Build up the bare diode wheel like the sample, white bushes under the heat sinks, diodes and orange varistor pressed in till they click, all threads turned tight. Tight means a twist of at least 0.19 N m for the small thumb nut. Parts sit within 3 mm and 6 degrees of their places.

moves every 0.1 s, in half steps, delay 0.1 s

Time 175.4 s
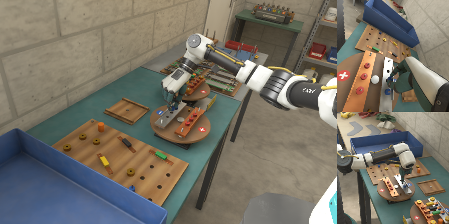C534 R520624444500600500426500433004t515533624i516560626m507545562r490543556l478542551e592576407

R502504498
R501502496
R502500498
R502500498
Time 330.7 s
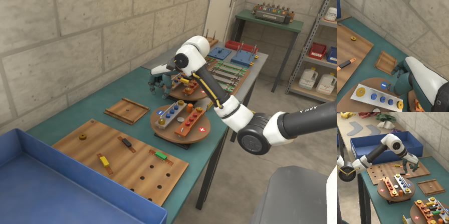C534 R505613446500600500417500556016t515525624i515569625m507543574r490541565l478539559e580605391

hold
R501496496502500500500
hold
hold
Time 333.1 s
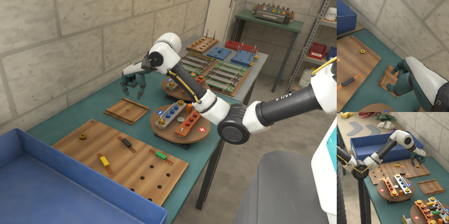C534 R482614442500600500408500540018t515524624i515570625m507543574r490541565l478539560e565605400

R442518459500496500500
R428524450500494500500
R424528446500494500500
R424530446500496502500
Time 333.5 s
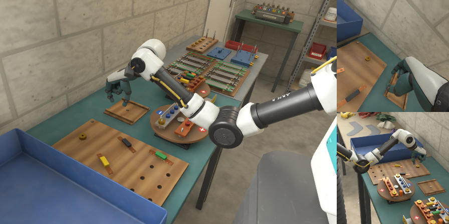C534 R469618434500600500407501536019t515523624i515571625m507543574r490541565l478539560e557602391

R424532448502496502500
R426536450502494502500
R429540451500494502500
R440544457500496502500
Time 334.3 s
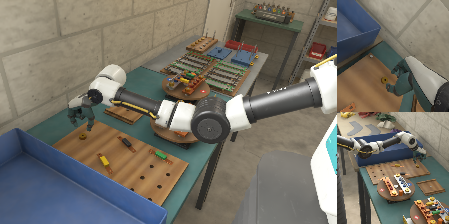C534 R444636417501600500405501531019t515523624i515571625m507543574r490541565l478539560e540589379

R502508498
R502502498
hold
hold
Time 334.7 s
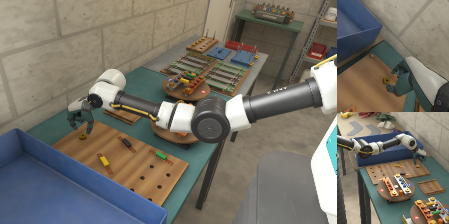C534 R443638417500600500405500531019t515523624i515571625m507543574r490541565l478539560e540589379

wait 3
R506496499
hold
hold
R502494498
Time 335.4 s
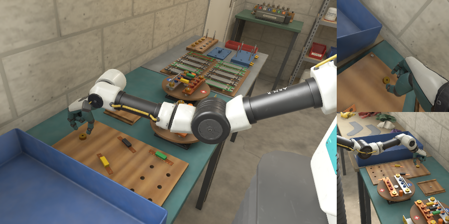C534 R444638417500600500405500531019t515523624i515571625m507543574r490541565l478539560e541589379

hold
hold
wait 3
R501510494
R502524489
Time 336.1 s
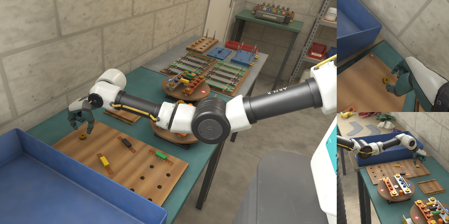C534 R444638417500600500405500531019t515523624i515571625m507543574r490541565l478539560e540589379

R502524491
R503518495
R502508498
R502506498
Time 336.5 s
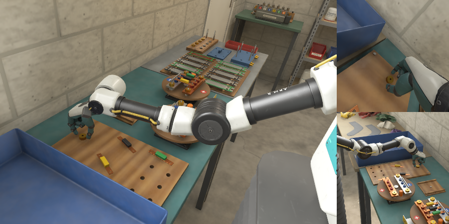C534 R444643416500600500405500531019t515523624i515571625m507543574r490541565l478539560e541589379

hold
hold
hold
Rt500506500i500495500
hold
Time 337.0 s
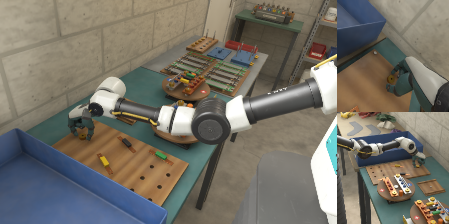C534 R444644416500600500405500531019t515523624i515571625m507543574r490541565l478539560e540589379

Rt500505500i500495500
Rt500504500i500495500
Rt500504500i500495500
Rt500500499i500499500
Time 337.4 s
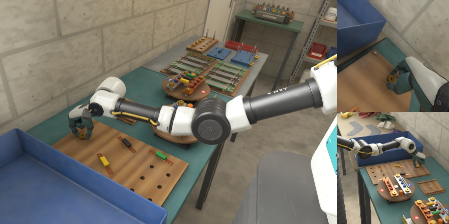C534 R444644416500600500405500531010t515529625i515565626m507543574r490541565l478539560e540589379

Rt500504499i500495499l501500499
Rt501509498i501491497m500500497r500500497l501500497
Rt501510498i502490497
Rt501511497i502489497m500500497r500500497l501500497
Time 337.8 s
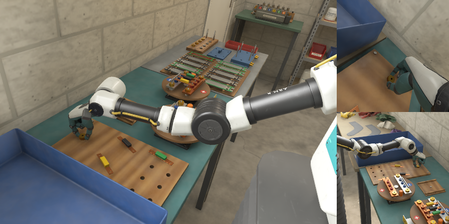C534 R444644416500600500405500531009t515529624i515563625m507543572r490541564l479539558e540589379

Ri501490497m500500497r500500497l501501497
Rm500500497
Rm500500497r500500497l500500498
Rm500500497l500500498
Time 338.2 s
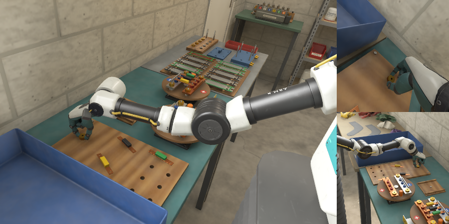C534 R444644416500600500405500531008t515530624i515563625m507544569r490541561l479540555e540589379

R504486497m500500497r500501497l500500498
R510472498500496500500
R528458498500488500500m500500497l500501499
R549450500500478500500m500501498r499501499l500501499
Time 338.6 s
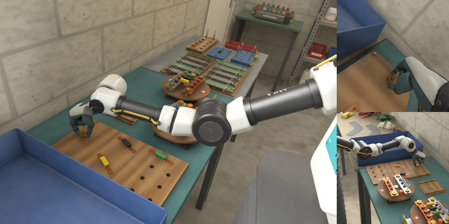C534 R445641416500600500404500529008t515530624i515563625m507544565r490541557l479540552e541590379

R572448501500470500500
R588448500500462500500
R598454498500456500500m500501499r500501499l500501499
R602458499500454500500
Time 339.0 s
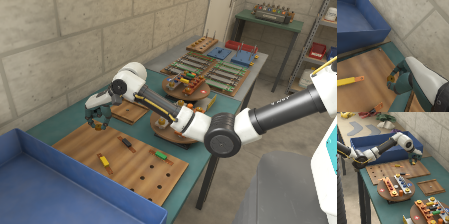C534 R460631417499600500400499506009t515530624i515563625m507545563r490542557l478541551e551601381

R604462499500454498500
R604464501500454498500
R604468501500452498500
R606470500498452498500
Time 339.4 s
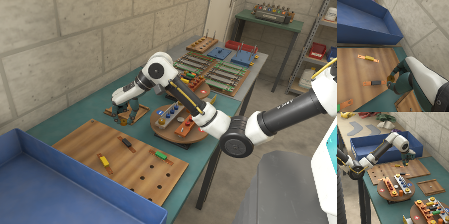C534 R482624417499600501403499474009t515530624i515563625m507545562r490543556l478542551e566609390

R608472500498452498500
R606474500498452498500
R606478500500452498500
R608482500500452498500
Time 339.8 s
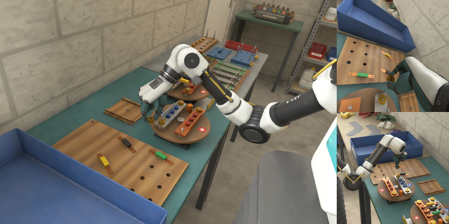C534 R504619417499600501418500442009t515530624i515563625m507545562r490543556l478542551e585609408

R604488501498454498500
R596494500498458498500
R573504499498468498500
R544514497498480498500t500510498i502489497
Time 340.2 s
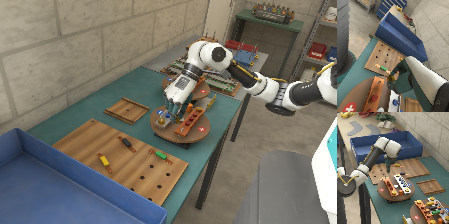C534 R525617417499600501440501420009t515530624i515563625m507545562r490543556l478542551e610595429

R520516498498490498500
R506510499
R500504500
hold
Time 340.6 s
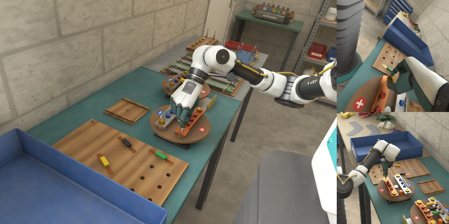C534 R529620417500600500446500416009t515530625i516563625m507545562r490543556l478542551e616590433

hold
hold
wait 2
R497498496
R495500497
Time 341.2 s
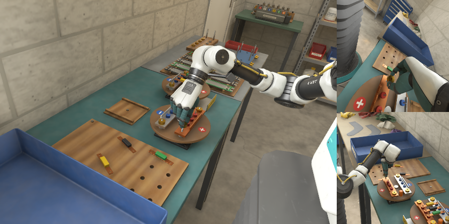C534 R529621417500600500446500416009t515530625i516563625m507545562r490543556l478542551e616590433

hold
hold
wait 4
R502498498
R502502500
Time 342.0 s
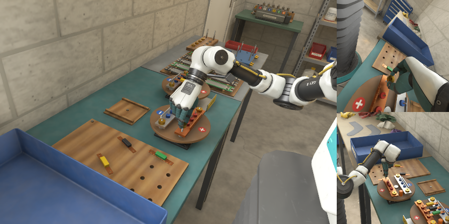C534 R529621417500600500446500416009t515530625i516563625m507545562r490543556l478542551e616591432

R502504500
R500504500
R500504498
R499504496
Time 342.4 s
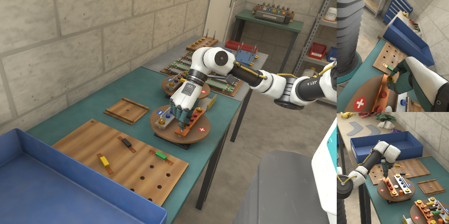C534 R529622418500600500446500416009t515530625i516563625m507545562r490543556l478542551e616591432

R499504496
R500506498
R500508498
R500508498
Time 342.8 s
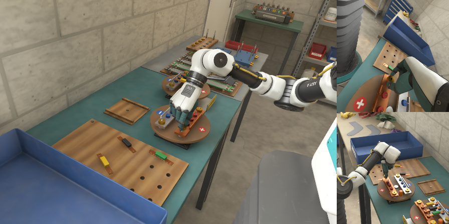C534 R529624417500600500446500416009t515530625i516563625m507545562r490543556l478542551e616592431

R500508498
R500508498
R500506498
hold
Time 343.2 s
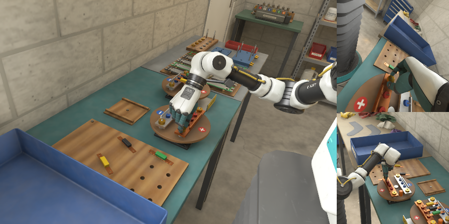C534 R529626418500600500446500416009t515530625i516563625m507545562r490543556l478542551e616594430

R500498498
hold
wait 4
R497498496t501509498i501492498
R496498493t500503499i500497499
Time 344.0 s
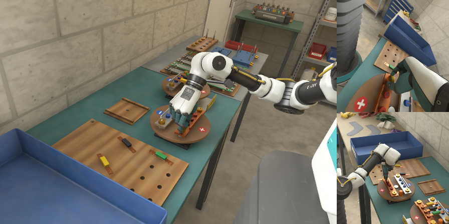C534 R529626417500600500446500416009t515530625i516563625m507545562r490543556l478542551e616594430

R500498482t500499500i500501500
R506498468t500498500i500503500
R502498463t501498499i500506500
R493498465t502499499i500506500m500499505r500498503l500499501
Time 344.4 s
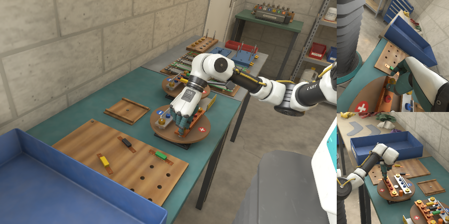C534 R530626414500600500446500416017t514523625i516565625m507545562r490543556l478542551e617595428

R482498473m499499506r500498506l501498505
R476496481t500504499m499500506r500499504l500499504
R472496492t498506499m500500506r500500502l500499503
R471496500t496507499m500500502r500500502l501498503
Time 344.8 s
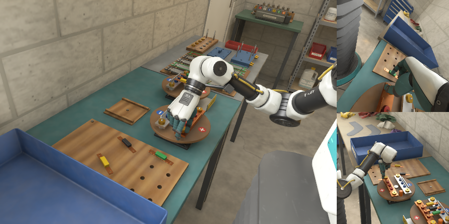C534 R527626409500600500446500416023t520519625i516570625m506544569r490541561l478540555e612602423

R473498510t492507499m500500502
R477498517t489507499m500500502r500500502l501499502
R485498526t487501500r500500502l500500502
R495496527t488496500m500500502r500500502
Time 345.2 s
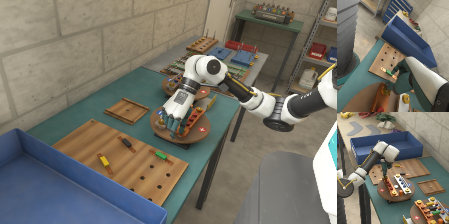C534 R523626411500600500445500416010t519532623i516570625m506544572r490541563l479538558e607605420

R509498525t491492501r500500502l500501501
R518498517t494489502l500501501
R524498507t499490502
R523496495t503493502
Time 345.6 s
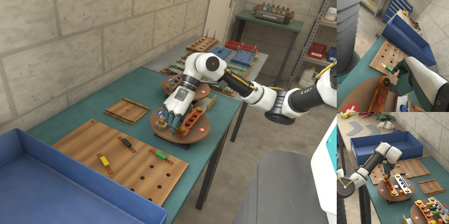C534 R525627416500600500446500416016t507526623i516570625m506544574r490541565l478539559e609601424

R521496485t505496501i499500500
R516496478t506499501
R507498474t508503500
R497498474t506505500
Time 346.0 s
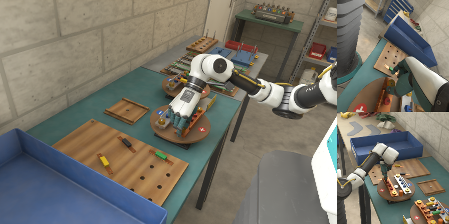C534 R529626414500600500446500416025t511516625i515570625m506544574r490541566l478539560e615597427

R487498476t505508499
R479498480t503510499
R475498489t500511498
R473496499t497511498
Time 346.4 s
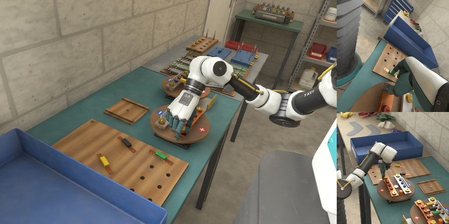C534 R527627409500600500446500416022t520520625i515570625m506544574r490541566l478539560e612602422

R473496510t494508499
R479498519t492503500
R489498525t492499500
R499498527t493495501
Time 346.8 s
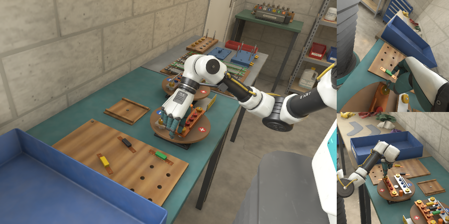C534 R523626411500600500446500416009t518533623i515570625m506544574r490541566l478539560e607605420

R509500523t495492501
R518500517t497489502
R524500507t500487502
R528498498t503487503
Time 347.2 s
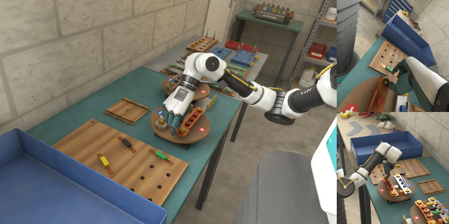C534 R524626416500600500446500416012t508530622i515570625m506544574r490541566l478539560e609601424

R526498486t507490502
R518496478t509496501
R507498474t507500500
R497498474t505503500
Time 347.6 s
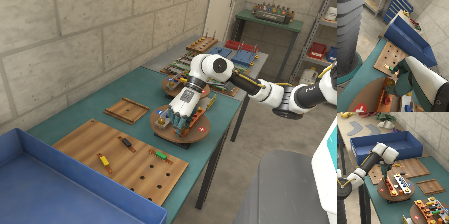C534 R529626413500600500446500416025t514517625i515570625m506544574r490541566l478539560e615597427

R487498478t502505500
R480498484t500506500
R476498493t498507499
R475498499t496506499
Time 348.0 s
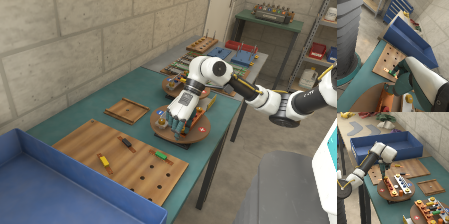C534 R527627409500600500446500416022t521519625i515570625m506544574r490541566l478539560e612602422

R475496509
R477496519t490505499
R487498525t488500500
R498500529t488496501
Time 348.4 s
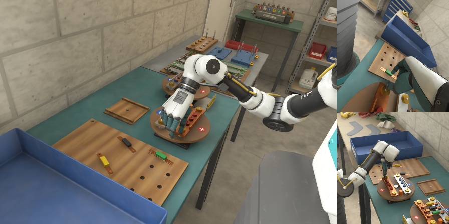C534 R523626411500600500446500416011t520531623i515570625m506544574r490541566l478539560e607605420

R510500527t491492501
R518500519t495489502
R516498509t499489502
Rt503492501
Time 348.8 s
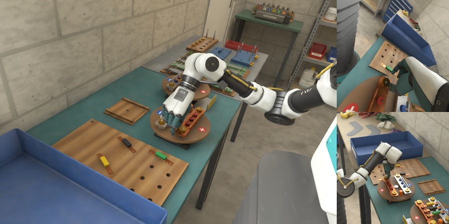C534 R524627416500600500446500416017t508525624i515570625m506544574r490541566l478539560e609601424

Rt504496500
Rt505498500
R502498498t505501500
R509498496t505502500
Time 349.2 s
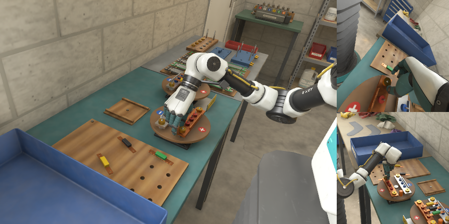C534 R525627416500600500446500416023t511519624i515570625m506544574r490541566l478539560e610600425

R519498494t504504500
R520498488t504505500
R516498478t504506500
R506498472t505506500
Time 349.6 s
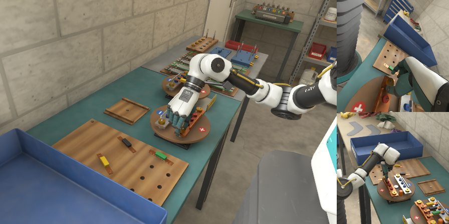C534 R528627415500600500446500416023t513519625i515570625m506544574r490541566l478539560e614597427

R498496472t504508499
R487496476
R480496482t500508499
R476498491t498505499
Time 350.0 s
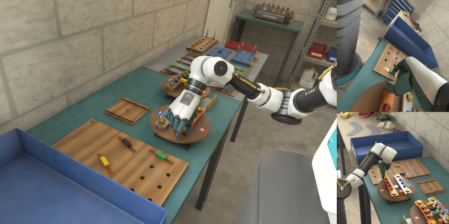C534 R528627410500600500446500416017t519525624i515570625m506544574r490541566l478539560e614600424

R473498499t496503500
R475498509t494501500
R481498518t492498500
R491498524t493496500
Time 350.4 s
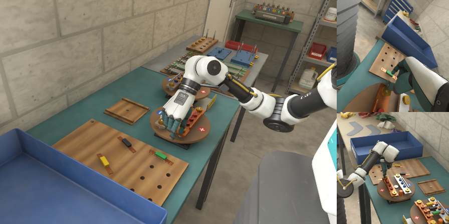C534 R523627410500600500446500416011t519531623i515570625m506544574r490541566l478539560e607605419

R501500526t493493501
R511500522t495490502
R520500516t498488502
R524500507t501487502
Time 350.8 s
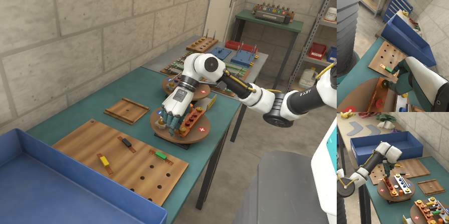C534 R523627415500600500446500416012t510530623i515570625m506544574r490541566l478539560e608602422

R526498499t504489501
R524498487t506494501
R518496478t506498501
R507496474t505501500
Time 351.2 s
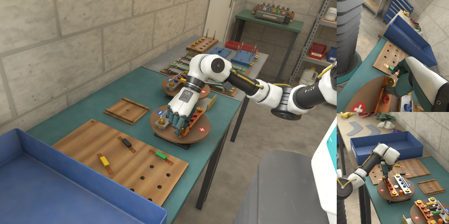C534 R528627415500600500446500416025t513517625i515570625m506544574r490541566l478539560e614598426

R497498474t503504500
R487498478t500506499
R480498484t499508499
R476498493t497508499
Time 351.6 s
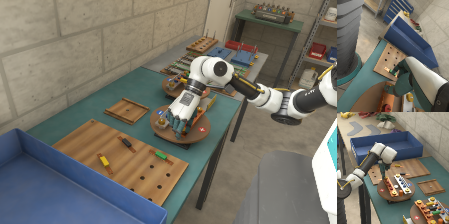C534 R528627410500600500446500416025t519517625i515570625m506544574r490541566l478539560e614601424

R473498499t495509499
R473498510t491508499
R475498517t488507499
R487498525t488501499
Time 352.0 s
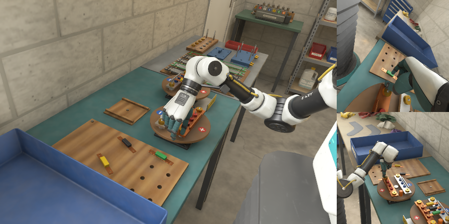C534 R524627410500600500445500416012t520530623i515570625m506544574r490541566l478539560e608605419

R499500527t491496500
R511500524t495494501
R520498516t499493501
R524496505t501494501
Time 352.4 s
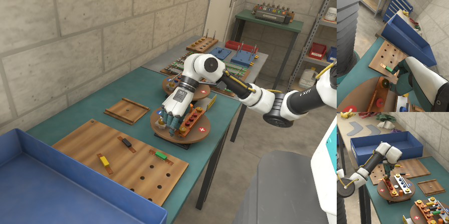C534 R523627415500600500446500416014t509528623i515570625m506544574r490541566l478539560e608602422

R523496495t504495501
R517498492t506496501
Rt508498501
Rt508501501
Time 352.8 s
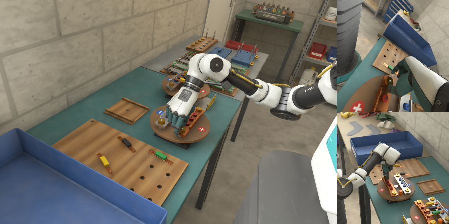C534 R527627416500600500446500416022t509520624i515570625m506544574r490541566l478539560e613598426

Rt508503501
Rt506504500
R504496489t504505500
R508496480t502506499
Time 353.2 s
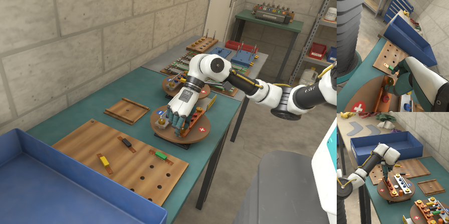C534 R528627415500600500446500416022t517520625i515570625m506544574r490541566l478539560e614598426

R505498474t501507499
R499498474
R489498476t499508499
R480496482
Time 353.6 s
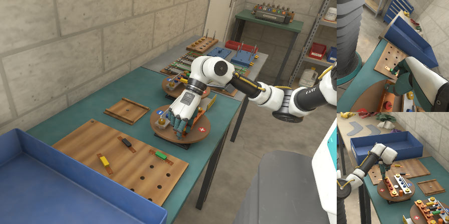C534 R529627411500600500446500416020t519522625i515570625m506544574r490541566l478539560e615599425

R473498489t497505499
R471498500t496502499
R475498509t494500499
R481498518t495498500
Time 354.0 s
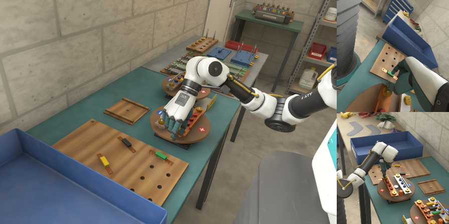C534 R524627410500600500446500416012t517530623i515570625m506544574r490541566l478539560e608605419

R492498522t496495500
R503498524t497493501
R513498522t499492501
R522498516t500490502
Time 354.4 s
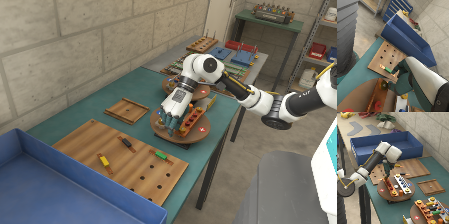C534 R522627414500600500446500416011t512531622i515570625m506544574r490541566l478539560e606604421

R528500506t502490502
R530498496t504492502
R525498485t506495501
R517496476t504499501
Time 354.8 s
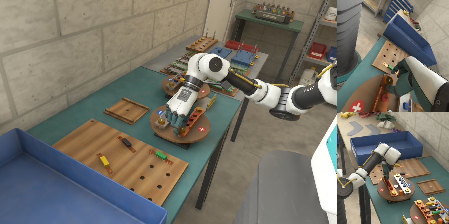C534 R527627416500600500446500416022t513519625i515570625m506544574r490541566l478539560e613598426

R506496472t503501500
R498496472t500504500
R487498476t499506499
R478498482t499506499
